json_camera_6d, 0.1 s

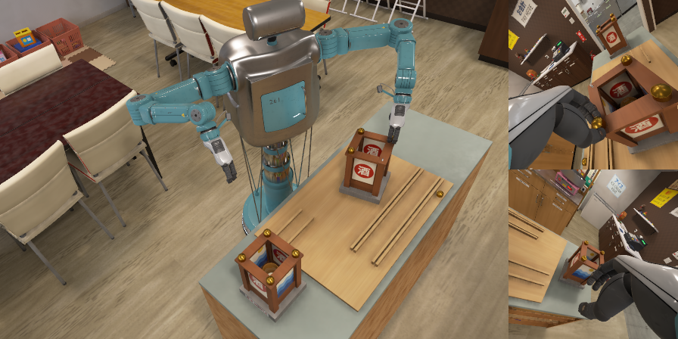R -90 14 1303, 10 68 72, 42 63 -65, 35, tips 15 22 124, 24 72 125, 7 71 125. L 534 -126 1492, 9 67 73, 24 -73 64, 18, tips 16 -31 124, 23 -64 125, 6 -64 125. Base. Camera 2101, -10 -68 -73
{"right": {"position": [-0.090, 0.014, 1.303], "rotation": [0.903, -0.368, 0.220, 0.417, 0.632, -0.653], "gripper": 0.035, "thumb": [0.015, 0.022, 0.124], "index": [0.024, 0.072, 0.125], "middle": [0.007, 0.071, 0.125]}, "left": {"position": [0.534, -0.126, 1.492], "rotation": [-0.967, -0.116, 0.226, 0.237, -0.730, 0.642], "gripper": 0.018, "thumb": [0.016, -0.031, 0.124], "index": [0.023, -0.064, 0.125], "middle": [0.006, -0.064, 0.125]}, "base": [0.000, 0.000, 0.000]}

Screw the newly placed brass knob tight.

{"right": {"position": [-0.089, 0.014, 1.303], "rotation": [0.903, -0.368, 0.220, 0.416, 0.632, -0.653], "gripper": 0.035, "thumb": [0.015, 0.022, 0.124], "index": [0.023, 0.072, 0.125], "middle": [0.007, 0.071, 0.125]}, "left": {"position": [0.534, -0.125, 1.491], "rotation": [-0.809, -0.374, 0.453, 0.579, -0.635, 0.512], "gripper": 0.003, "thumb": [0.016, -0.042, 0.120], "index": [0.022, -0.058, 0.123], "middle": [0.006, -0.059, 0.123]}, "base": [0.000, 0.000, 0.000]}
